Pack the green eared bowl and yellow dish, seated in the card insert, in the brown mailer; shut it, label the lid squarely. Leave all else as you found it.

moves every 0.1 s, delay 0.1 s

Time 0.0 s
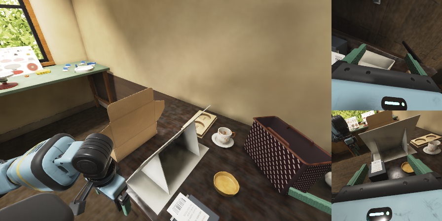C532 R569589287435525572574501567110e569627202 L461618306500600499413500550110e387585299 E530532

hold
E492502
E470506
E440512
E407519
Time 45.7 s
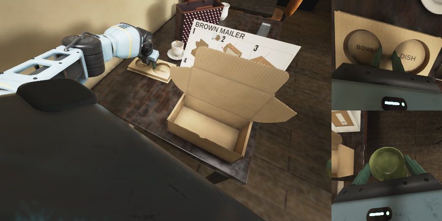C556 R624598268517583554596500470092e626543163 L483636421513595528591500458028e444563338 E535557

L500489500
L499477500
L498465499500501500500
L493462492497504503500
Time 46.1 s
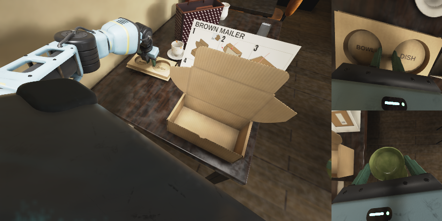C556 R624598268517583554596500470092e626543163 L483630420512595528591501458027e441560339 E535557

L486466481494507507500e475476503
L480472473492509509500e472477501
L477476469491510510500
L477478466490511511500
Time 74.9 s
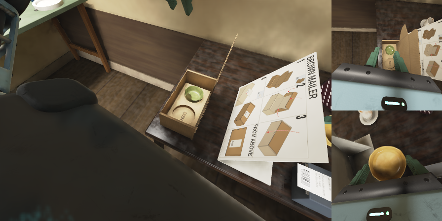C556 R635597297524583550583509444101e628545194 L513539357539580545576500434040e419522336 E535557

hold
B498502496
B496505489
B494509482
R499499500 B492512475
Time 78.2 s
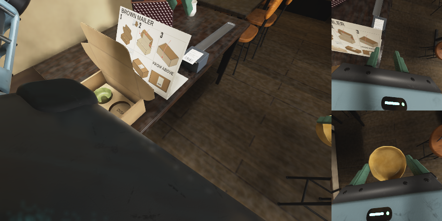C556 R635597298524583550583509445101e627545192 L513538357539580545576500434040e420522337 E535557

B491513473
B493510480
B495506487
hold
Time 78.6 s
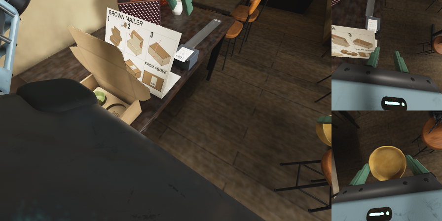C556 R635597297524583550583509445101e628545194 L513539357539580545576500434040e419522336 E535557

B499502499
B497504500
B494508500
B492511500
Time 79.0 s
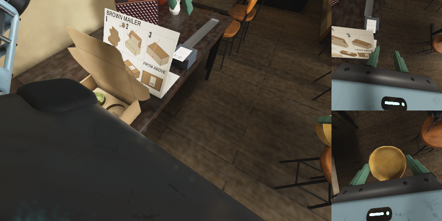C556 R635598297524583550583510445101e627545194 L513539357539580545576500434040e417522336 E535557

B490515500
B487518500
B485522499
B483524499
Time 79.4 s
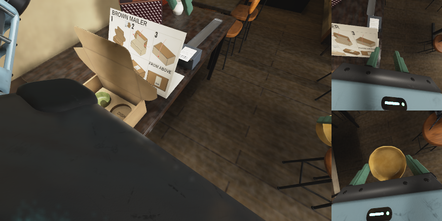C556 R635598297524583550583509445101e626545194 L513539357539580545576500434040e417522336 E535557

B481527500
B480529500
B478531500
B477533500
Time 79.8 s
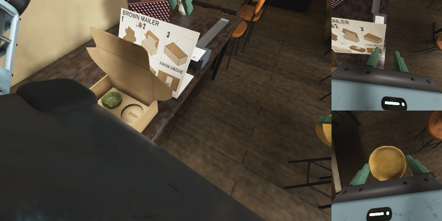C556 R635598298524583550583509445101e626545194 L513539357539580545576500434040e416522336 E535557

B476535500
B475537500
B474538500
B473539499
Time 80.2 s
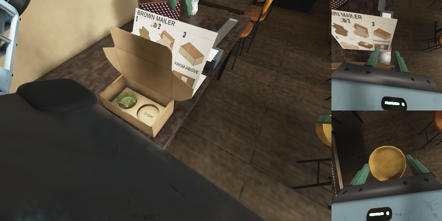C556 R635597297524583550583509445101e628545194 L513539357539580545576500434040e419522336 E535557

B473539499
B473539500
B473538500
B473538500
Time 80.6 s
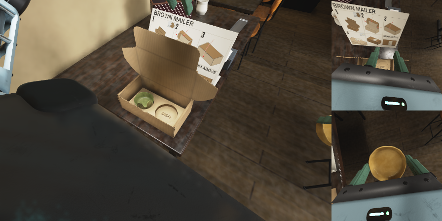C556 R635597297524583550583509445101e628545194 L513539357539580545576500434040e419522336 E535557

B474537500
B475536500
B476535500
B477533500
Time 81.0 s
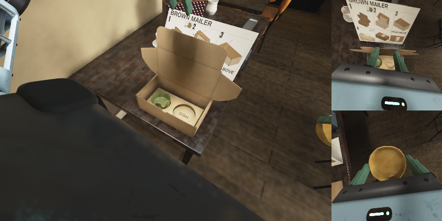C556 R635597297524583550583509445101e626545194 L513539357540580545576500434040e417522336 E535557

B478531500
B480528499
B482526499
B484523500
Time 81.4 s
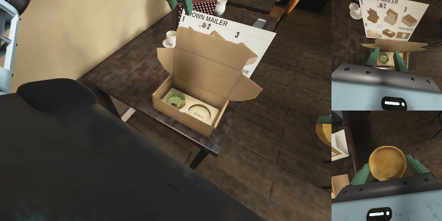C556 R635597297524583550583509445101e627545194 L513539357540580545575500434040e417522336 E535557

B486520500
B488517500
B491513500
B493510500
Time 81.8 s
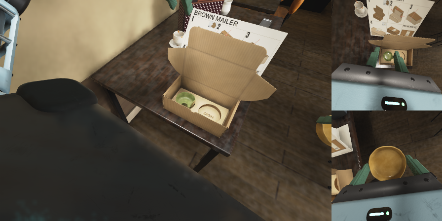C556 R635597297524583550583509445101e628545194 L513539357540580545575500434040e418522336 E535557

B495507500
hold
hold
hold
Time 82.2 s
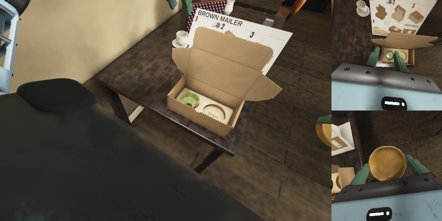C556 R635597297524583550583509445101e629545194 L513539357540580545575500434040e419522336 E535557

hold
hold
R488498501499498500500 L497505502500504501500
R476497503497496500500 L496510504499508502500
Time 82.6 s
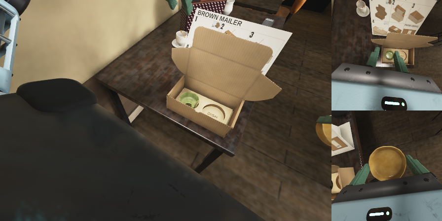C556 R635597297524583550583509445101e628545194 L513539357540580545575500434040e418523336 E535557

R463496507496495500500 L493516506499512503500
R453496510495493501500 L492521508498515504500
R448497512494492501500e495494529 L491523508498517504500
R449497512494493501500 L491523508498517504500
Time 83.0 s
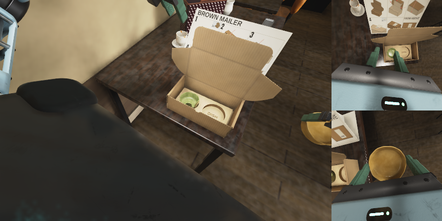C556 R617596301519586547588507452101e627544203 L511546360543583535561502421040e413528335 E535557

R450498513495493500500 L490522508498517504500
R451501515495493500500 L490522508498517504500
R451502518495493501500 L490523508499517504500
R451503519495494501500e483497539 L491523508498517504500
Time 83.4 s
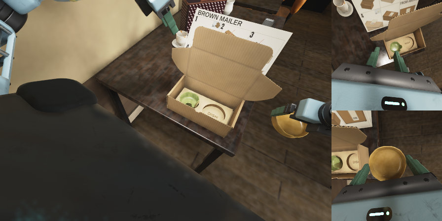C556 R595596307514590541592503461101e622543219 L506556364546586522538503408040e408532334 E535557

R452504520496494500500 L490522508498517504500
R453506521496494500500 L490522508498517504500
R455508522496495500500 L490522508498517505500
R456508524496495500500 L490521508499517505500
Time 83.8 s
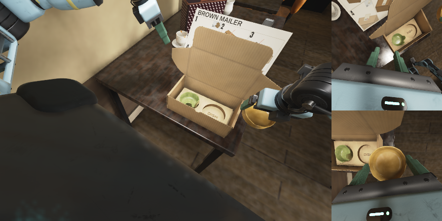C556 R574598316510593536595502470101e612544236 L502566368545589509513503401040e408536334 E535557

R457509526497495500500 L490521509499517504500
R459510525497496500500e466504533 L492521510498517503500
R466509521498497500500e470501527 L495519512498518503500
R476506516499498500500 L499517515499518503500
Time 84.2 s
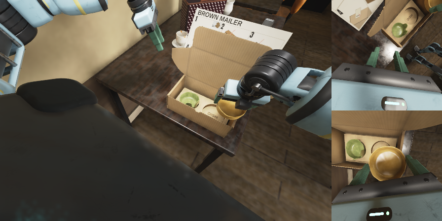C556 R556603327508595531597500476101e598546250 L499575372540591496487501401040e412539336 E535557

R489503508 L504514518499517503500
L509511521500517502500e532499510
L513509525500517501500
L515506526500517500500
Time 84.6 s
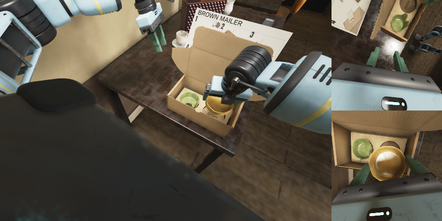C556 R552604330507595530597500477101e595546253 L501580381535593486462500408040e425539340 E535557

L514505522500514500500
L510504516500510500500
L506501508500505500500
L502500502
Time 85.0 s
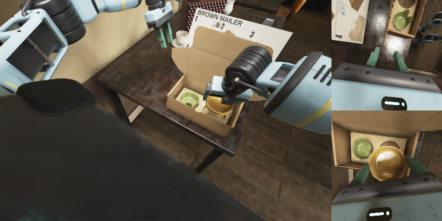C556 R552604330507595530597500477101e594546252 L506582389532592479445500416040e440539341 E535557

hold
hold
R503502506499500500500
R506506512
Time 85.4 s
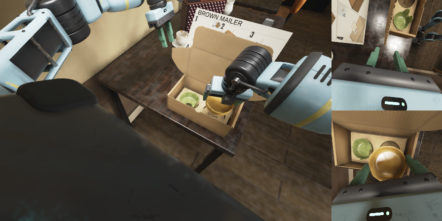C556 R552604330507595531597500477101e595546253 L507582390532593479445500416040e440539341 E535557

R507515515
R507523514
R505530508
R502534503
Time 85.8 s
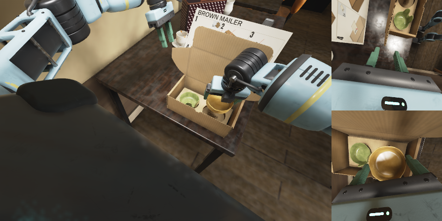C556 R555612336507595529597500477101e590551255 L507582390532593479445500416040e440539341 E535557

R500534500
R500530500
R500522500
R500516500
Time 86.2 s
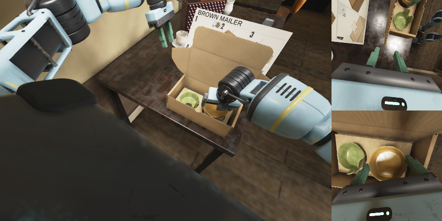C556 R555625336507595530597500477101e588557255 L507582390532593479445500416040e440539341 E535557

R500511499
R499510499
R500508500
R499506500
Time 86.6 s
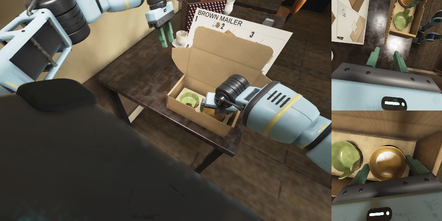C556 R555631336507595530597500477101e587561255 L507582390532593479445500416040e440539341 E535557

hold
hold
hold
R500501500
R500502500
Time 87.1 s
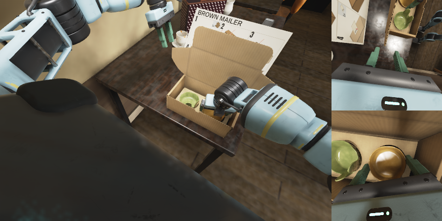C556 R555633336507595530597500477101e587561254 L507582390532593479445500416040e440539341 E535557

hold
R500500500500500500510
hold
hold
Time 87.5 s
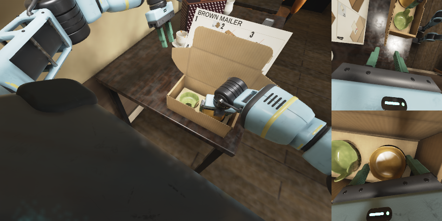C556 R555633336507595530597500477109e586562254 L507582390532593479445500416040e440539341 E535557

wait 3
R500499500
R500489500
R500477500
R500462500
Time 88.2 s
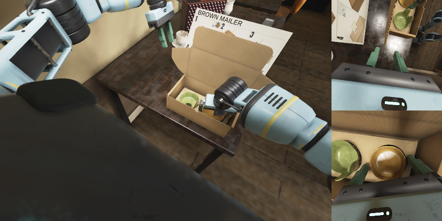C556 R555630336507595530597500477110e588559254 L507582389532593479445500416040e440539341 E535557

R500452500
R500448500
R502449498500501500460
R508454488501502500460e518472490
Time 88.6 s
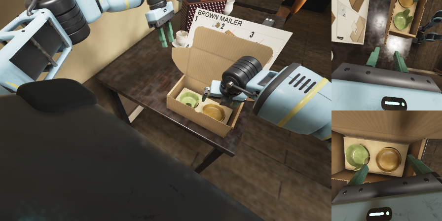C556 R555609336507595530597500477110e592548254 L507582390532593479445500416040e440539341 E535557

R516461477502503500460
R524470470502500500460
R528479468501495500460
R526484476501489500473
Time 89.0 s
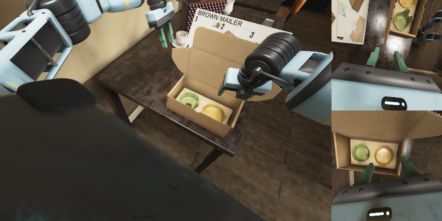C556 R561595328508594533597500475067e601541247 L507582390532593479445500416040e440540341 E535557

R522487485501484500500
R519490490500482500500
R517491492500481500500
R516491493500481501500
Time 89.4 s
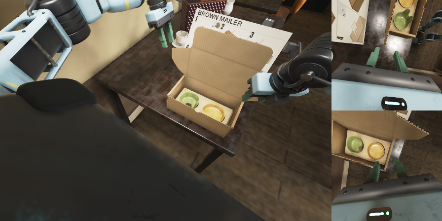C556 R572588319500593536600500500040e614539234 L507582390532593479445500416040e440540341 E535557

R517491493500482501500
R517491493500482500500
R517491493500482500500
R517491494500482501500
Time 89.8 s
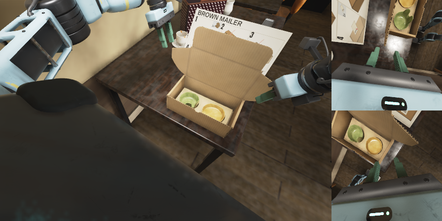C556 R579584317491593535597500524040e617539229 L507582390532593479445500416040e440540341 E535557

R517492495501482501500
R517494497503481502500
R518496500504482503500
R519499504504483504500
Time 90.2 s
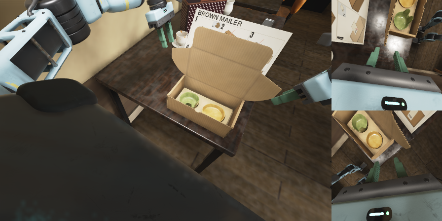C556 R587580314478592534585501553040e620540223 L507582390532593479445500416040e440540341 E535557

R519502507505484505500
R519504511507485507500
R519506515508485509500
R519508517509486509500
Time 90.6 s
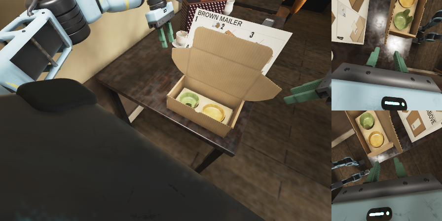C556 R596581318462586535570502571040e619546224 L507582390532593479445500416040e440540341 E535557

R518509516509487509500
R514507513507490507500
R510505509505493505500
R505503505503496503500
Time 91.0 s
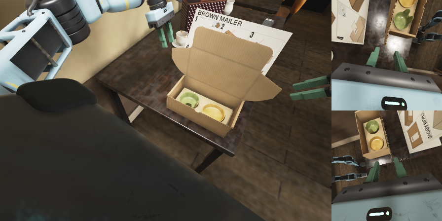C556 R603584325446576537557501582040e615550231 L507582390532593479445500416040e440540341 E535557

hold
hold
hold
hold
R497504503 L502505499
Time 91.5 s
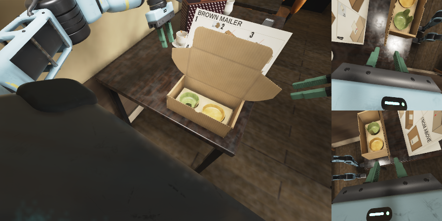C556 R604585325444574537555500584040e614551231 L507582390532593479445500416040e440540341 E535557

R494509506 L505511498
R489516509 L509518497
R486520510 L511523496
R485521511 L511525495500501500500
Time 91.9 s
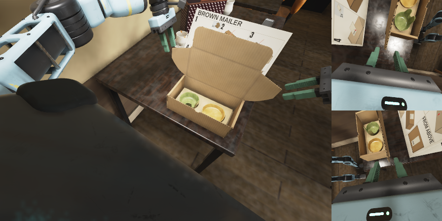C556 R600590328444574537555500584040e613552233 L509588389532593479445500416040e441542341 E535557

R485520512 L510524495
R488517509 L509519496
R491512506 L507515497
R496505503 L503507499
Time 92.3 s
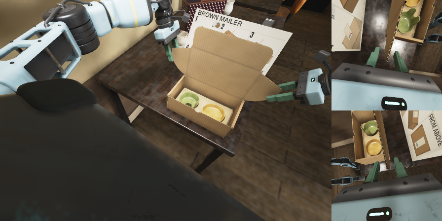C556 R595598332444574537555501584040e609556237 L514597387531593479445500417040e444546341 E535557

hold
hold
hold
R500500500500500499460 L500500500500500500460
hold
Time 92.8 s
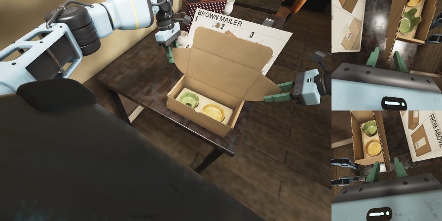C556 R594599333444574537555500584040e608557238 L514599387532593479445500417040e444547341 E535557

R500500500500500500500
hold
hold
hold
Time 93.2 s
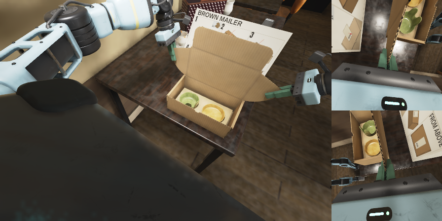C556 R594599333444574537555500583002e608557238 L514599387532593480445501417003e444547341 E535557

R499501500501502500500 L499500498500498501500
R498501498501505499500 L499500496500494501500
R496501496501510499500 L498500494500490501500
R494501495501515499500 L497500492500486501500
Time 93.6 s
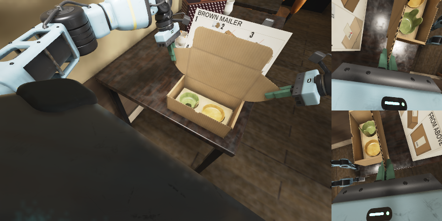C556 R594599332446574540560500580002e611558234 L514599386534593482450502413002e439547341 E535557

R493501494501517499500e518499473 L496500490500483501500
R492501493501518499500 L497500489500482501500
R491501494501518500500 L498500489499482501500
R491501495501518500500 L499500489499482501500
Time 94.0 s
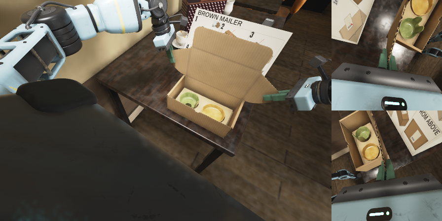C556 R591598330457574551577500564002e617557225 L512598383537592491470502404002e430547340 E535557

R490501495501518499500 L499500489500481501500
R490501496501517499500 L500500489500482501500e488494498
R490501496501517500500 L501499489500482501500e490493498
R489501497501517500500 L502499489500482501500e492495498
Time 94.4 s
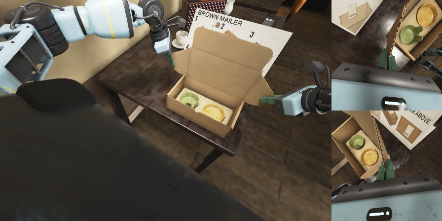C556 R587598327475574563593499537002e621555219 L511599377539592502501502400002e421545338 E535557

R489501498501517499500 L502499490500482500500e495497499
R488501499501517499500 L503499490500482500500
R488500500501517500500 L503499490500482500500
R489500500501516500500 L504498491500482501500
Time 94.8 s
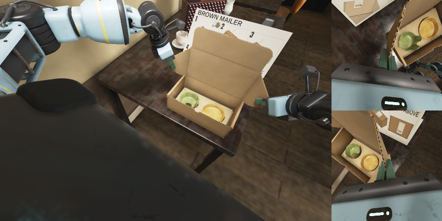C556 R583599326494573568599499510002e619556220 L512599373538592513529502404002e418545338 E535557

R488500501501517499500e491504515 L505498492500482500500
R488500502501517499500 L506499492500482500500
R489500503501517499500 L506498492500482500500
R490500503501517499500 L506499491500483500500
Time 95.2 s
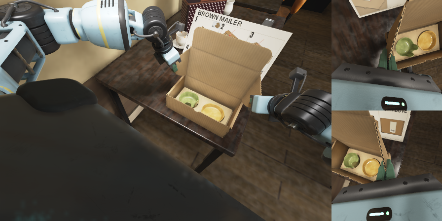C556 R579599326512573567599500483002e615559227 L514600369534591522554501416002e420545338 E535557

R490499503501517499500 L507498492501483500500
R490499504501517499500 L508498493501483500500
R490499505501517499500 L509498494501482500500e517497504
R490500506501517499500 L509498494501483500500
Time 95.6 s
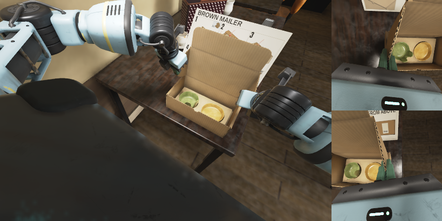C556 R575599327527573563592500460002e610562234 L516600366528591529572500431002e424545339 E535557

R491502503505513497500 L507500494504486498500
R492506498510507493500e492504507 L502505493509493494500
R493508495512502491500e499500502 L498508492512498493500
R493508495513499490500e500491504 L497507493513501493500
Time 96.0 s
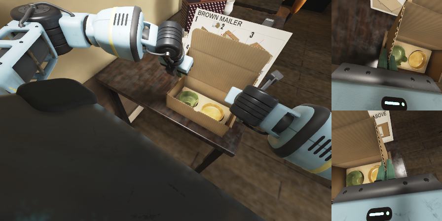C556 R571601327543565563581502442002e603564240 L518602362527586542585499448002e425548339 E535557

R494509495512499491500e499469513 L498507494512502493500
R495510496511499491500e491448524 L499508494512502493500
R496511496511498491500e477443532 L499509494512502493500
R498510496510499491500e468452532 L500507495511502494500
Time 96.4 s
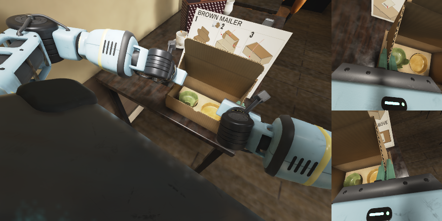C556 R569605325550547573582503442002e600546248 L516606360536573558586498448002e420553337 E535557

R499508497509499492500e465467528 L501506495509502495500
R500505498506499493500e471481520 L502503496507502496500
R500502500503500495500e483492511 L502501497
hold
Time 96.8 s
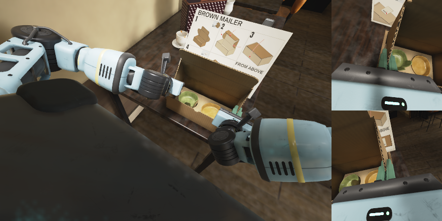C556 R568608323553534578582503443002e590536256 L515609359541563566586499448002e418557336 E535557

hold
L503498499500502500518
hold
hold
